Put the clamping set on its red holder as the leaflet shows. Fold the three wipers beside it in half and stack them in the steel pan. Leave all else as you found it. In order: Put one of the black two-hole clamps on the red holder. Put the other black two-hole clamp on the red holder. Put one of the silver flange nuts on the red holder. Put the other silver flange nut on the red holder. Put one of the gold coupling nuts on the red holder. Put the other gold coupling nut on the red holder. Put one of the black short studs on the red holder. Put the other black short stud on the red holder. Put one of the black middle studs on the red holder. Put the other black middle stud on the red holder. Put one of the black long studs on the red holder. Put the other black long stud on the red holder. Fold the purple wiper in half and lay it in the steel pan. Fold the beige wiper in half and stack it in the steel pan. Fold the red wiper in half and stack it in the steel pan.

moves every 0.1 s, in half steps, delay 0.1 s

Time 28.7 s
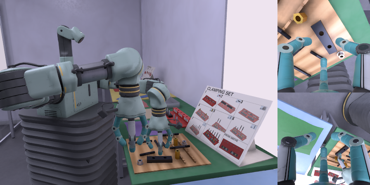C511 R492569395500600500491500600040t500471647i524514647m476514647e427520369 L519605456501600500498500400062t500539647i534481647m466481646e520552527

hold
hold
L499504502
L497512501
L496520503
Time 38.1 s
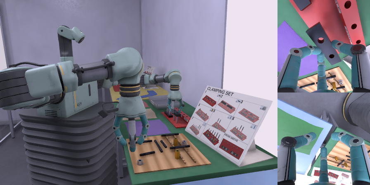C511 R492569396500600500491500600040t500471647i524514647m476514647e427520369 L556602572500600500599500517020t500528646i506488640m494488640e500554615

hold
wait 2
L498496499500498500500
L498498499
L498502499
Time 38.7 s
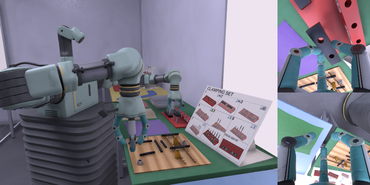C511 R492569396500600500491500600040t500471647i524514647m476514647e427520369 L555602572500600500599500517020t500528646i506488640m494488640e501554615

L497506501
L497508501
L497508501
L498508499
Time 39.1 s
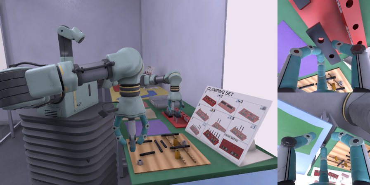C511 R492569396500600500491500600040t500471647i524514647m476514647e427520369 L556604572500600500598500517020t500528646i506488640m494488640e500555615

L496508498
L496508498
L496508500
L497510501
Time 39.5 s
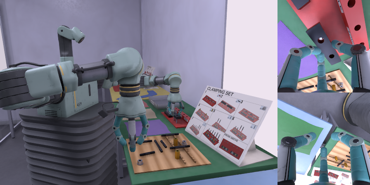C511 R492569396500600500491500600040t500471647i524514647m476514647e427520369 L556606572500600500598500517020t500528646i506488640m494488640e500556615

L498510499
L498510499
L496508498
L496508500
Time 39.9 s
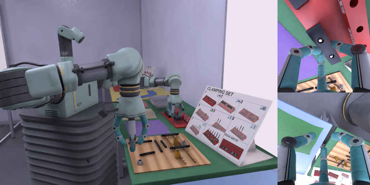C511 R492569396500600500491500600040t500471647i524514647m476514647e427520369 L556609572500600500598500517020t500528646i506488640m494488640e500557615

L496508500
L498508499
L498510499
L498510499
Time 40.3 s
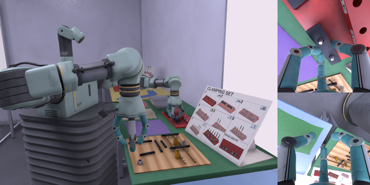C511 R492569396500600500491500600040t500471647i524514647m476514647e427520369 L555611572500600500598500517020t500528646i506488640m494488640e500558615

L496510500
L497508501
L498508499
L498506499
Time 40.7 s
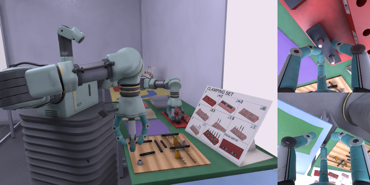C511 R492569396500600500491500600040t500471647i524514647m476514647e427520369 L556614572500600500598500517020t500528646i506488640m494488640e499559615

L496506498
L497504501
hold
hold
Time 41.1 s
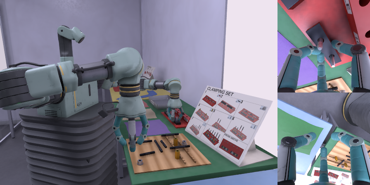C511 R492569396500600500491500600040t500471647i524514647m476514647e427520369 L556616572500600500598500517020t500528646i506488640m494488640e499560615

hold
Li490518488
hold
L497496501
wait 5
L498498499t500483494i493511494m508509494
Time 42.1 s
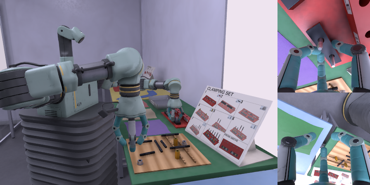C511 R492569395500600500491500600040t500471647i524514647m476514647e427520369 L556616572500600500598500517020t500528647i506488640m494488640e499560615

Lt500497499i499502499m501502499
Lt500501500i501499500m499500500
Lt500503500i502499500m498499500
Lt500503500i503499500m497499500
Lt500505500i509497502m491497502
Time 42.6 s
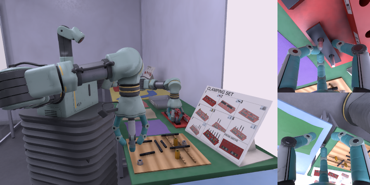C511 R492569395500600500491500600040t500471647i524514647m476514647e427520369 L555616572500600500598500517024t500530647i507486640m493486641e499560615

Lt500505500i515496504m485495504
Lt500505500i518498505m482497505
Li512499504m488499504
Lm493501502
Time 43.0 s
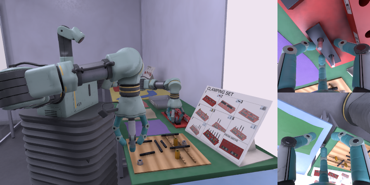C511 R492569395500600500491500600040t500471647i524514647m476514647e427520369 L556616572500600500598500517042t500535647i520483644m480483644e499560615

Li503500501
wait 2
L497480501t500496500i497502501m502502501
L497460501t500495500
L497432501
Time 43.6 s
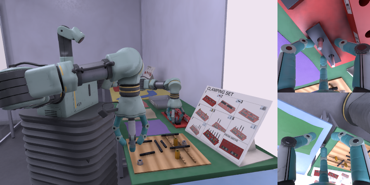C511 R492569395500600500491500600040t500471647i524514647m476514647e427520369 L556616572500600500598500517050t500536647i527484646m473484646e499560615

L496416495t500495500
L484416474500504500500t500494498i492505497m509505497
L473428448500508500500t500484494i480512490m521512490
L460454420500512500500t500499500i501500500m499500500
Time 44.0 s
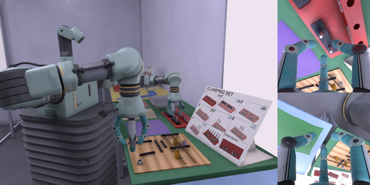C511 R492569396500600500491500600040t500471647i524514647m476514647e427520369 L555603571500600500599500517039t500529646i523486647m476486647e501554615

L453476405502514501500
L447492398500516500500m488493505
L445498394500518500500
L445498394499518502500
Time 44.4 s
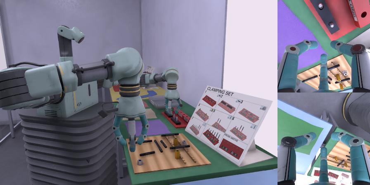C511 R492569395500600500491500600040t500471647i524514647m476514647e427520369 L548598556500600500600500509036t500527646i522487646m478487646e505553610

L447498395499518502500e540504437
L447496395500518500500
L447496395500516500500
L445496394500516500500e540498419
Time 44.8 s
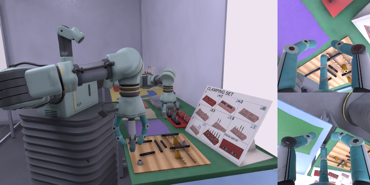C511 R492569395500600500491500600040t500471647i524514647m476514647e427520369 L539598538500600500600500499039t500528646i524486646m476486647e511554601

L447498395499516502500e537498416
L447498395500518500500
L447498395498518499500
L447498395498518499500
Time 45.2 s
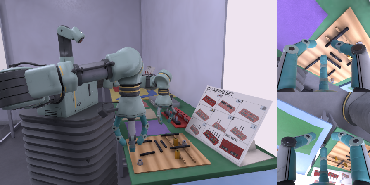C511 R492569395500600500491500600040t500471647i524514647m476514647e427520369 L531598520500600501599500489039t500528646i524486647m476486647e518554587

L447498395497516501500e524498402
L448496396499516502500
L447496398500516500500
L446498397500518500500
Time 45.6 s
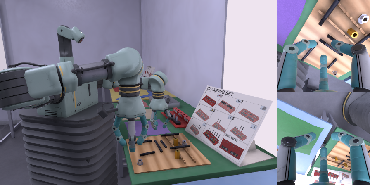C511 R492569395500600500491500600040t500471647i524514647m476514647e427520369 L522598501500600500598500479039t500528646i524486647m476486647e522554570

L446498397500518500500
L446498397500518500500
L448496396498516499500
L447498398498516499500
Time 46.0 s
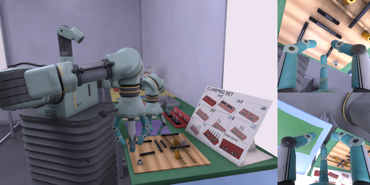C511 R492569395500600500491500600040t500471647i524514647m476514647e427520369 L513598483500600501595500468039t500528646i524486647m476486647e524553551

L447500398497516501500
L447508400499518502500
L449518403500516500500
L457534419498514499500e471508417
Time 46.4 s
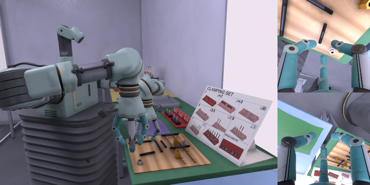C511 R492569395500600500491500600040t500471647i524514647m476514647e427520369 L505598465500600500591500459039t500528646i524486647m476486647e521552532

L466542435498510499500e473520439
L478542457
L485532472
L491518486498502499500
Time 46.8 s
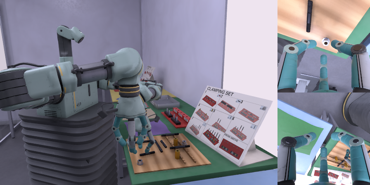C511 R492569395500600500491500600040t500471647i524514647m476514647e427520369 L498605452500600501588501453039t500528646i524486647m476486647e516555519

hold
hold
hold
hold
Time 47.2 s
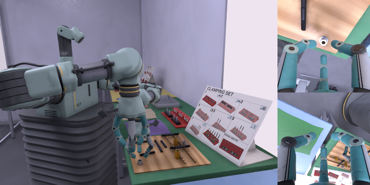C511 R492569395500600500491500600040t500471647i524514647m476514647e427520369 L497608450500600500588500452039t500528646i524486647m476486647e515556517

hold
hold
L500498504
L502498505
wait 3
